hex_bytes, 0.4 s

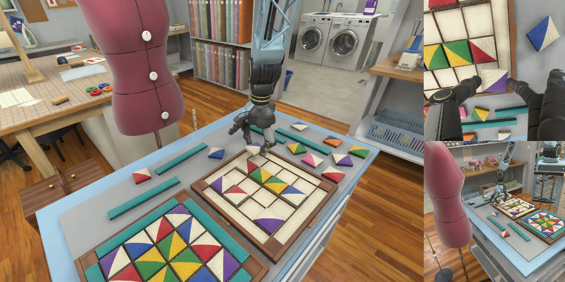R 137 480 630, -1 100 1, -51 -1 86, 52, tips 0 -40 176, 30 116 165, 0 36 178, -30 111 167. Base. Camera 563, -3 58 81, 100 5 0

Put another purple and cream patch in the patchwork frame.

8157618A87F3800600C14800800800800800800800800800800800800800800800
